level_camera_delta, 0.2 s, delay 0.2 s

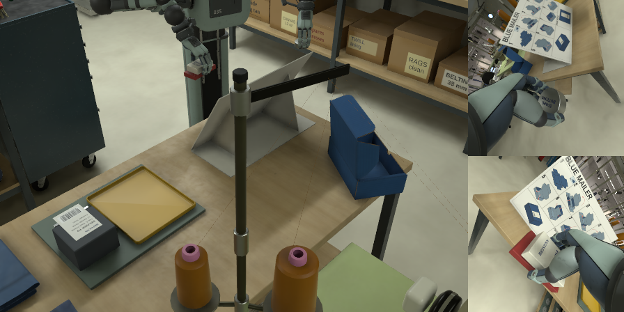R -127 826 1577, 1 100 1, 77 0 -63, 50, tips 12 7 105, 18 69 105, 3 70 106, -11 70 102. L 247 818 1764, 1 100 0, 6 -1 100, 50, tips 13 -8 104, 18 -70 106, 3 -71 105, -11 -66 102. Base. Camera 1808, -1 61 79, 100 1 0

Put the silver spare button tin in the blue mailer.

R500499501500500500485t500513499i500493500m500496499r500498500 L500500501500500500485t502489500i499506500m500504499r500500500 B505602392
